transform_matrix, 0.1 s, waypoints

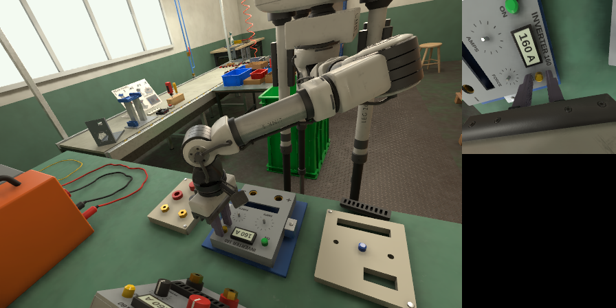R 756 -100 58, 0 0 -100, 100 -5 0, 25. Camera 1027 161 468, -70 -51 -50, -49 85 -17
matrix: 0.047 0.999 -0.004 0.756 0.999 -0.047 0.001 -0.100 0.001 -0.004 -1.000 0.058; gripper: 0.025

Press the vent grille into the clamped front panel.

matrix: 0.042 0.999 -0.002 0.748 0.999 -0.042 0.002 -0.090 0.002 -0.002 -1.000 0.078
